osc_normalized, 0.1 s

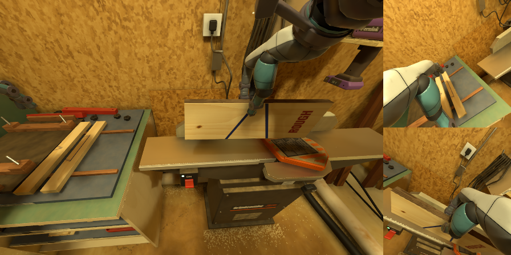R 547 -150 1092, 1 0 -100, 100 0 1, 13, tips 21 39 153, 31 72 155, 5 74 154. L 457 421 1086, 0 1 -100, -100 0 0, 119, tips 22 32 141, 30 -148 142, 6 -148 143. Base. Head 0 40. Camera 258 0 1259, 77 0 -64, 0 -100 0

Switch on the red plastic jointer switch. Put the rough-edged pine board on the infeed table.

[0.000, 0.000, 0.000, 0.000, 0.000, 0.000, 1.00, 0.000, 0.000, 0.000, 0.000, 0.000, 0.000, 0.000, 0.000, 0.000, 0.000, 0.000, 0.000, 0.000, 0.000, 0.000, -0.99, 0.000, 0.000, 0.000, 0.000, 0.000, 0.000, 0.000, 0.000, 0.000, 0.000, 0.000, 0.000, 0.000, 0.000]
